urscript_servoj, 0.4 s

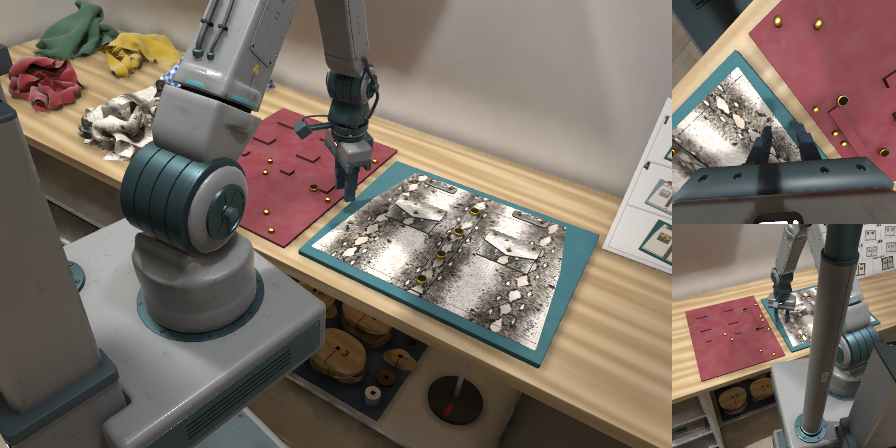R joints -14 36 2 122 -3 22 41, 466 117 77, 0 0 -100, 39 92 0, 34. Torso joints 523. Base. Camera -211 -485 712, 58 53 -62, 70 -72 4
servoj([-0.2471, 0.6244, 0.0368, 2.1236, -0.0471, 0.3925, 0.7228])
rq_move(177)
set_torso([0.523])
set_base([0.000, 0.000, 0.0000])

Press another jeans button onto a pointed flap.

servoj([-0.4591, 0.7073, -0.0206, 1.9669, 0.0458, 0.4619, 0.9862])
set_base([0.000, 0.000, -0.0002])
